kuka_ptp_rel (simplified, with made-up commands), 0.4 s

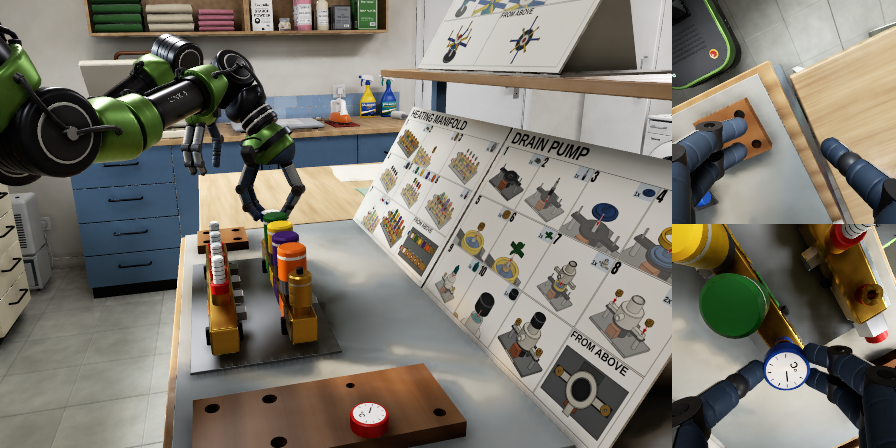R joints -48 28 76 -38 -92 -109, 512 155 122, -2 1 -100, -88 48 2, 30, tips 0 -23 145, 12 24 146, -12 23 147. L joints 27 -3 125 -20 -86 -152, 410 431 163, 0 0 -100, 51 86 0, 60, tips 0 39 145, 12 -38 147, -12 -38 147. Torso joints 736. Base. Camera 404 -755 377, 23 93 -30, 97 -25 -2

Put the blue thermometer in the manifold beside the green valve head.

R: PTP_REL {A1 0.03, A2 -0.42, A3 -2.58, A4 0.17, A5 2.66, A6 1.71}
R: GRIP(14.7)
L: GRIP(60.4)
